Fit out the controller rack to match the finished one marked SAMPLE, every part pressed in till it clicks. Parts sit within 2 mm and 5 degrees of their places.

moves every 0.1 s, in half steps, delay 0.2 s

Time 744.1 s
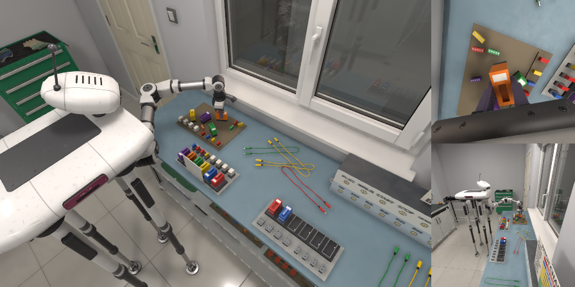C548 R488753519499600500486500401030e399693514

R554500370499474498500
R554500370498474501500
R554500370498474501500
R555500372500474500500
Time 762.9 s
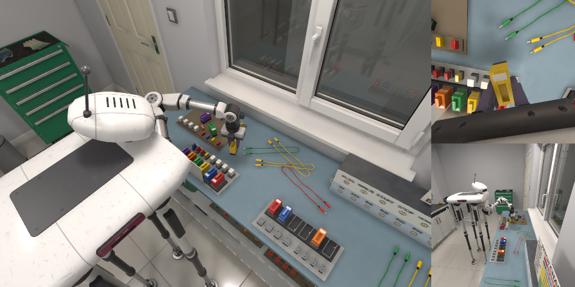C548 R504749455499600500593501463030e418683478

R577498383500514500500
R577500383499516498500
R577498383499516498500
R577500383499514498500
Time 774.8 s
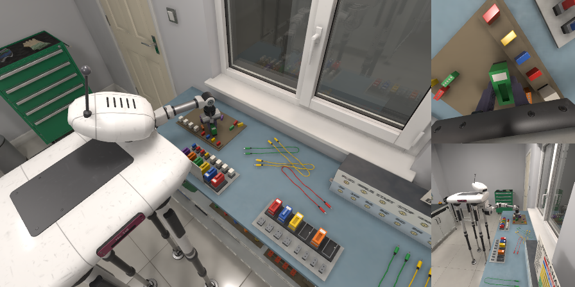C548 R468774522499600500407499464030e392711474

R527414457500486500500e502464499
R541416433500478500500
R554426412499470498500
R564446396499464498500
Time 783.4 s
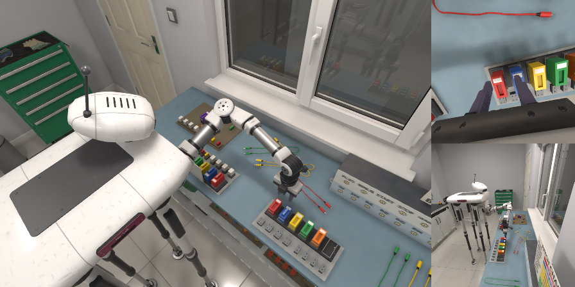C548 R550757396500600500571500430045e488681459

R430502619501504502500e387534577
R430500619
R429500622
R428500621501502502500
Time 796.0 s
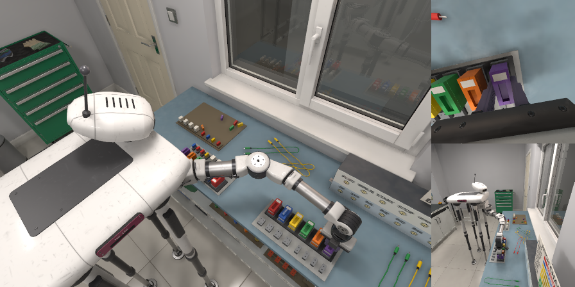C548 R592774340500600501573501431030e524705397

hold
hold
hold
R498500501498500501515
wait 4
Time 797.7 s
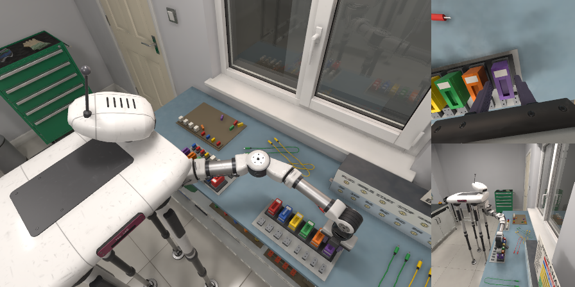C548 R592768340499600500573501431045e523702397

R480470548
R470484574500498500500
R460496597
R452498612500496500500
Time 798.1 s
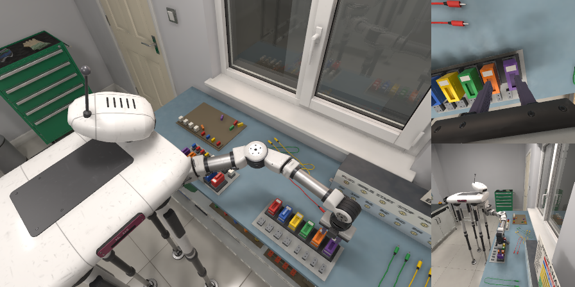C548 R588761349499600501573501432045e521697409

R447500621
R446500627
R446502630500498503500
R445502628500496503500
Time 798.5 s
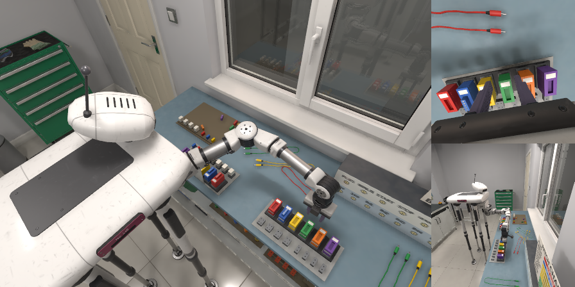C548 R578761373500600501574500433045e512692434

R445500628e425494600
R445500628500498500500e418494593
R446502630501498502500e415496585
R447500628501496502500
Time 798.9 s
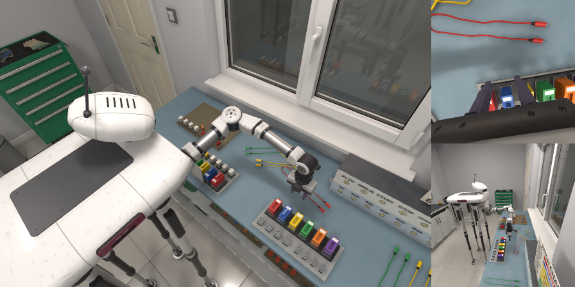C548 R566761399500600500576500435045e496690455

R446500627
R446500627500498500500
R447500628500498500500
R447500628500496500500
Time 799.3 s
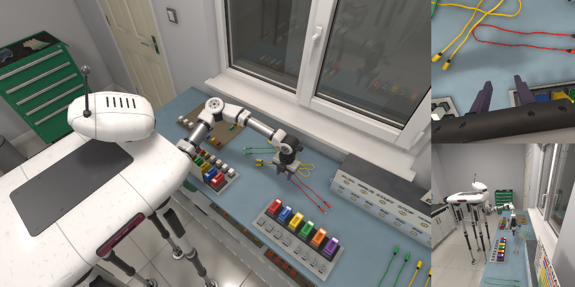C548 R554761426500600500577500436045e477689470

R446500627
R446500627501498502500
R447500628501498502500
R447502628501496502500
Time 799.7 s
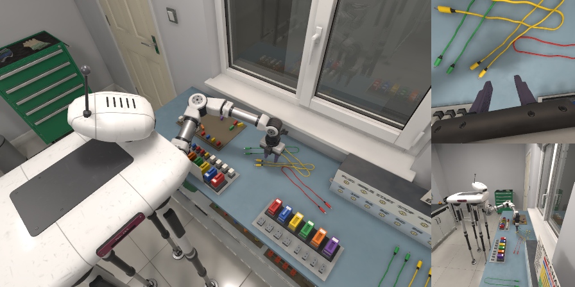C548 R543761452500600500578500437045e458689478

R447502628500496500500
R446500627
R445498628500498500500
R447498628503496500500
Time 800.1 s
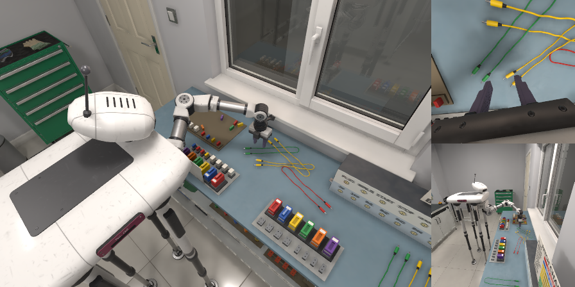C548 R532761478500600499579500439045e442691482

R447500628
R447500628500496500500
R446500627
R446502627
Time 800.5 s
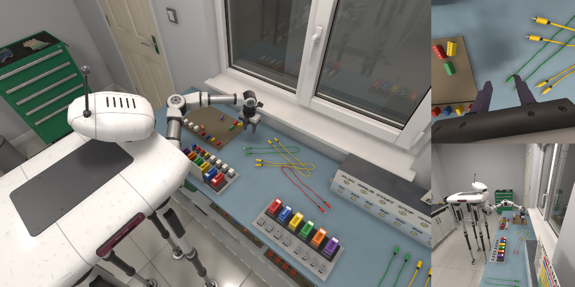C548 R520761505500600499581500441045e433693482

R449512621503498500500
R453524610503496500500
R464542589
R474556566
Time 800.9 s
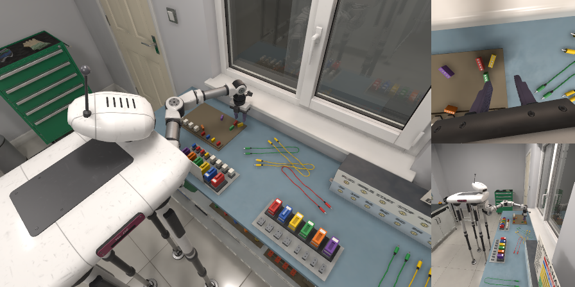C548 R509763529500600499582500443045e432697483

R486556540
R494544521
R499526508
R500514503
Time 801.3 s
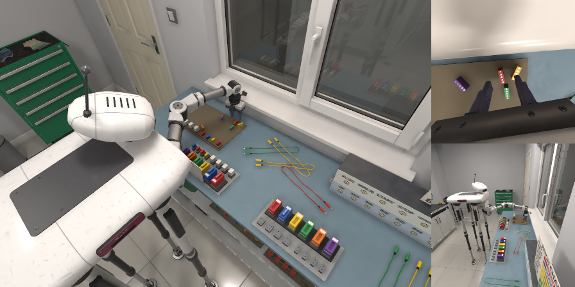C548 R505774539500600499582500443045e434704484

hold
hold
hold
R500500500500500500478
hold
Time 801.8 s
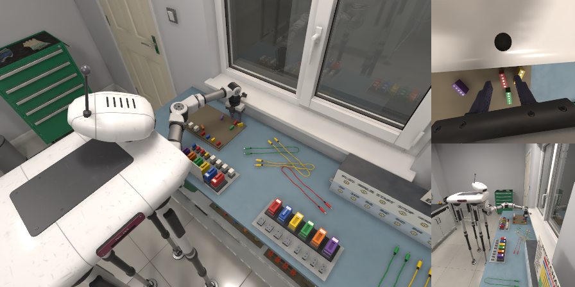C548 R505776539500600500582500443045e435705484

hold
hold
hold
hold
hold
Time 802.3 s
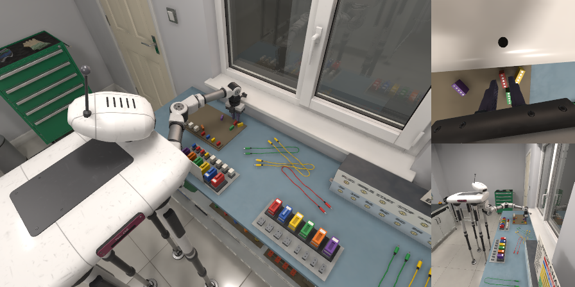C548 R505776539500600500582500443023e435705484

R500504500500498500500
R500508500
R501516502
R501520502
R500524500
R498524501
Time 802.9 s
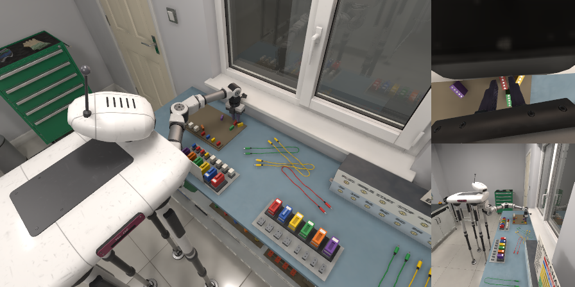C548 R505778539500600500583500444023e435706484

R497526500
R497526497
hold
R494524492
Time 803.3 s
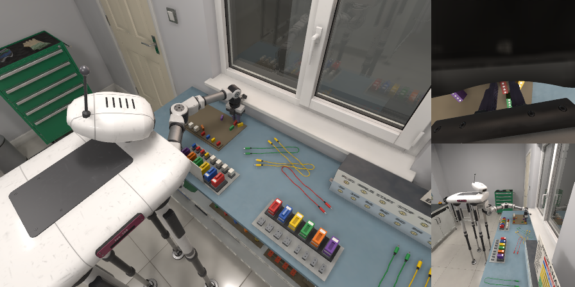C548 R506779540502600503583500444023e434707484

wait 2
R492520494
R492514494
R492504494
R495494494
R496488495
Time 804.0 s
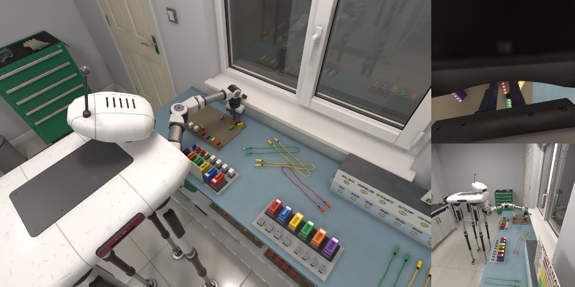C548 R505779540501600502582500443023e434707484

R499482498
R500486500
hold
R500498500
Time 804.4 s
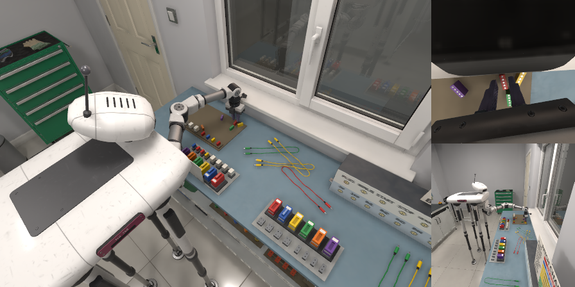C548 R505776540500600500583500444023e435705484

hold
hold
hold
R500494500
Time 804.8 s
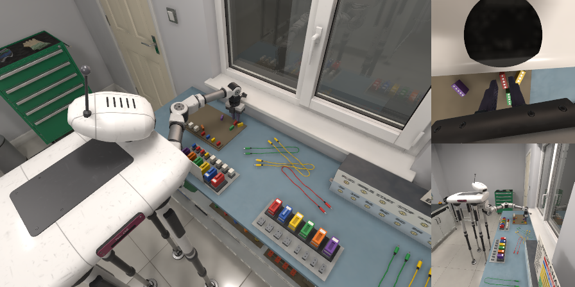C548 R505776540500600500582500443023e435705484

R500482500
R500460500
R500444500
R500440500
R500450500
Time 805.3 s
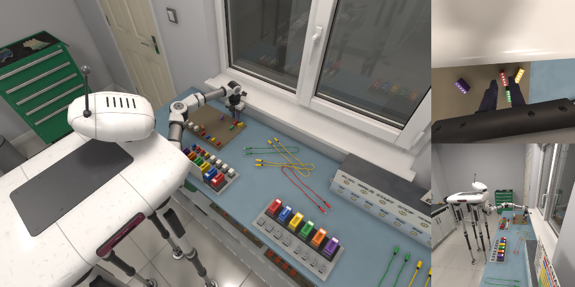C548 R505771540500600500583500444023e434701484

R500468500
R500484500
hold
hold
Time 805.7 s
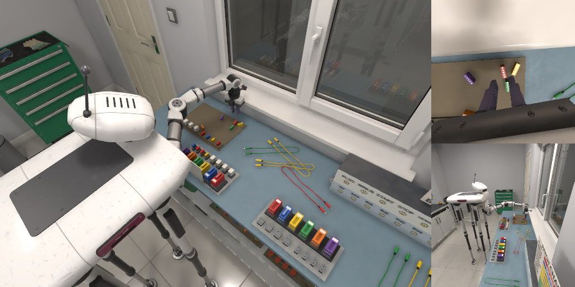C548 R505761540500600500583500444023e435698483

hold
R500508500
R500520500
R500540500
R500556500
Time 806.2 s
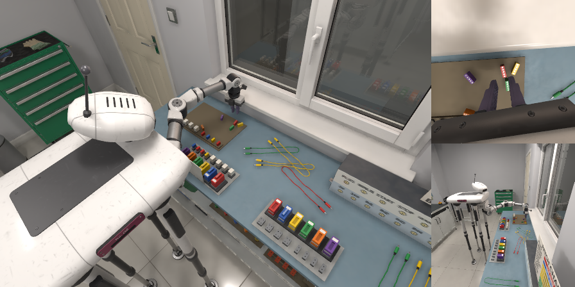C548 R505762540500600500583500444023e435698483

R500558500
R500550500
R498532501
R500516500
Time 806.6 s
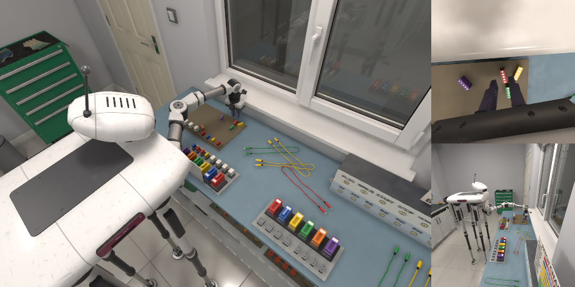C548 R505773540500600500582500443023e435704484

R500504500
hold
hold
hold
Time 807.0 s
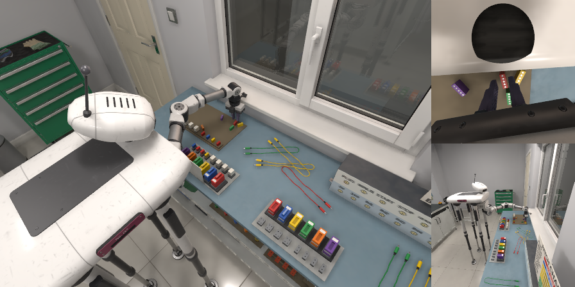C548 R505776540500600500583500443023e435705484

R500496500
R500490500
R500476500
R500462500
R500450500
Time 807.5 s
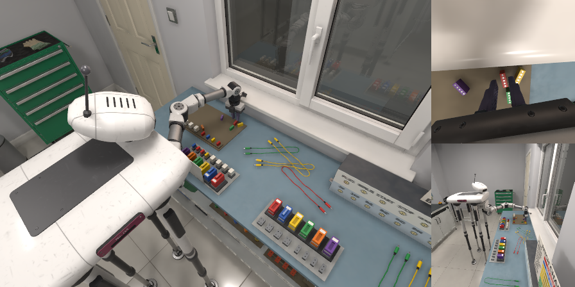C548 R505774540500600500583500443023e435704484

R500446500
R500454500
R500468500
R500482500
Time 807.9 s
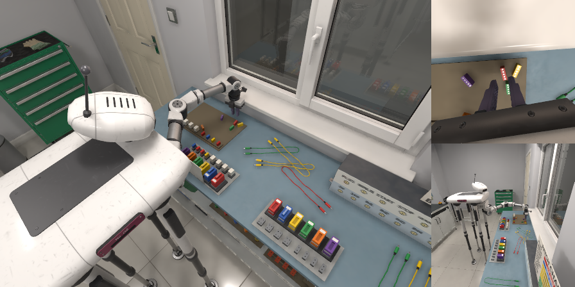C548 R505763540500600500582500443023e434699483

R500492500
hold
hold
R500508500
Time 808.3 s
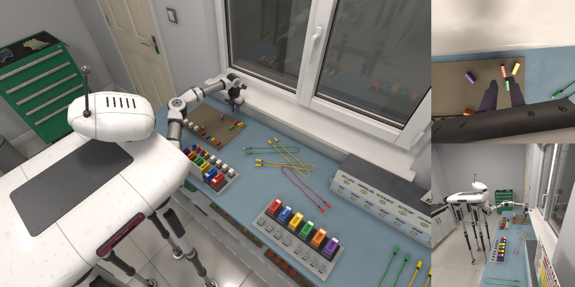C548 R505761540500600500583500444023e434697483

R500520500
R500540500
R500558500
R500560500
R501548502
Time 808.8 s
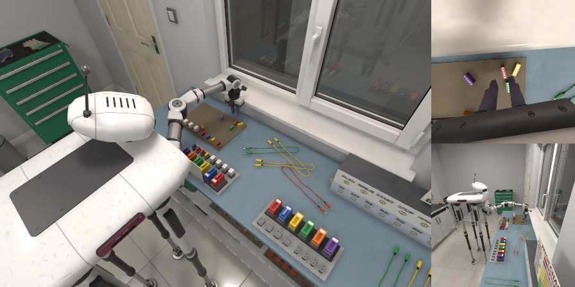C548 R505767540500600500583500444023e434701484

R501530502
R500516500
hold
hold
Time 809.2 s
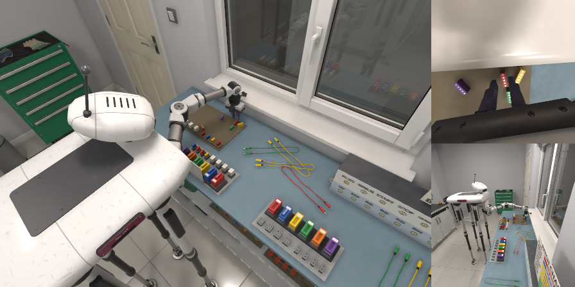C548 R505775540499600500582500443023e435705484

R500500500
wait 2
R500492500
R500480500
R500460500
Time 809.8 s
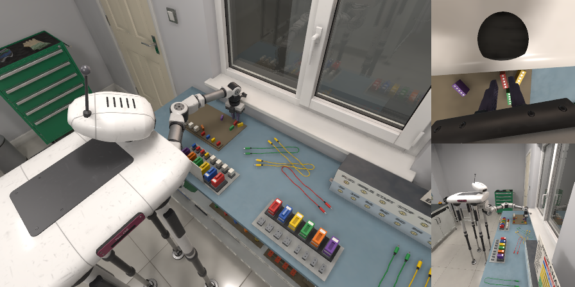C548 R505775540500600500583500443023e435705484

R500444500
R500440500
R500450500
R500468500
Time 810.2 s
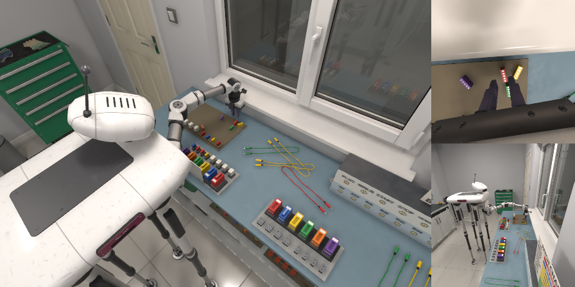C548 R505765540500600500583500443023e434700484

R500484500
hold
R500498500
hold
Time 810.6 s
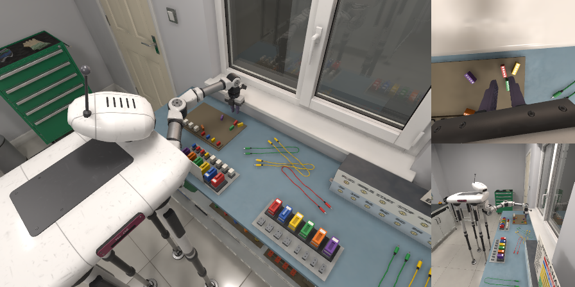C548 R505761540500600500583500444023e435697483

hold
R500504500
R500510500
R500526500
R500540500
R500552500
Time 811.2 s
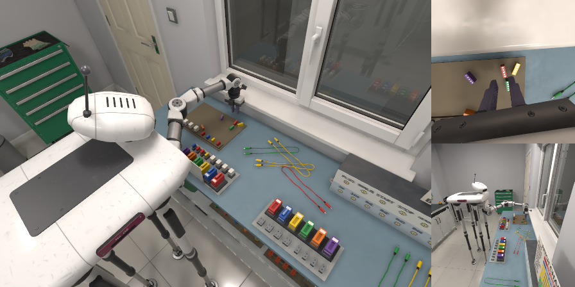C548 R505763540500600500583500444023e435698483

R500554500
R500546500
R500532500
R500518500
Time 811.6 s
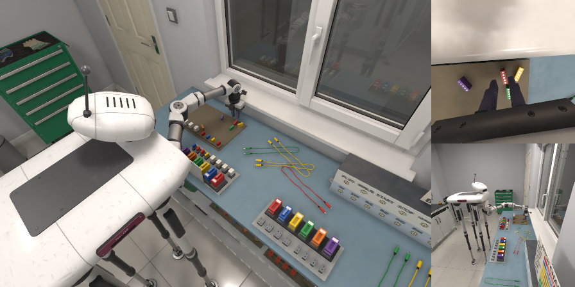C548 R505773540500600500582500443023e435704484

hold
R500502500
hold
hold
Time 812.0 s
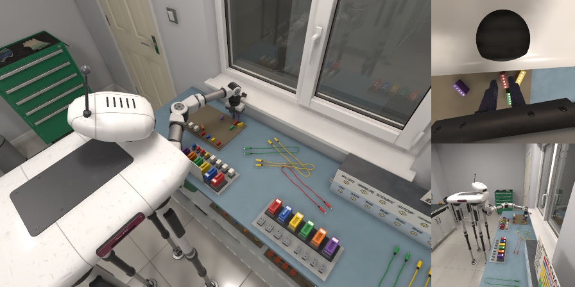C548 R505776540500600500583500443023e435705484

R500496500
R500490500
R500476500
R500462500
R500450500
R499446498
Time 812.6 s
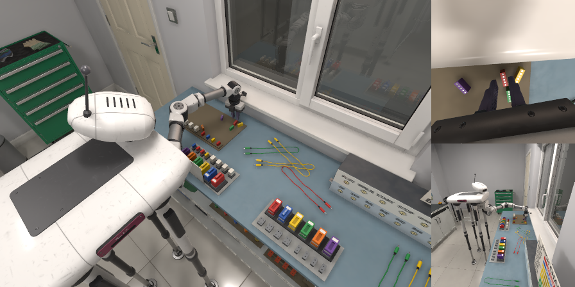C548 R505771540500600500583500444023e435703484

R500454500
R500468500
R500482500
R500492500
